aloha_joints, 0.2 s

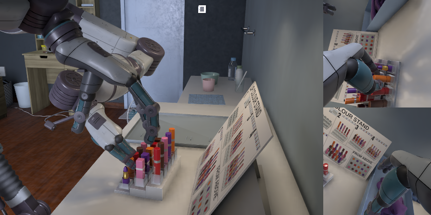R joints 106 76 -85 136 -127 72 -114, 581 -280 252, 0 0 -100, 100 0 0, 119, tips 21 -14 152, 30 130 154, 6 130 155. L joints 86 26 -101 129 4 -95 49, 528 -55 68, 44 38 -81, -71 70 -6, 5, tips 22 -40 153, 24 -75 155, 9 -56 78. Torso joints 475. Base. Camera 793 -796 462, -22 93 -30, 97 23 0
[1.499, 0.449, -1.771, 2.249, 0.072, -1.656, 0.852, 0.04, 0.022, -0.040, 0.153, 0.024, -0.075, 0.155, 0.009, -0.056, 0.078, 1.843, 1.318, -1.490, 2.369, -2.215, 1.259, -1.995, 1.00, 0.021, -0.014, 0.152, 0.030, 0.130, 0.154, 0.006, 0.130, 0.155, 0.475, 0.000, 0.000, 0.000]

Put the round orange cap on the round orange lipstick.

[1.499, 0.449, -1.771, 2.250, 0.071, -1.656, 0.852, 0.05, 0.022, -0.039, 0.153, 0.023, -0.075, 0.155, 0.009, -0.056, 0.078, 1.843, 1.318, -1.490, 2.369, -2.215, 1.259, -1.994, 1.00, 0.021, -0.014, 0.152, 0.030, 0.130, 0.154, 0.006, 0.130, 0.155, 0.475, 0.000, 0.000, 0.000]
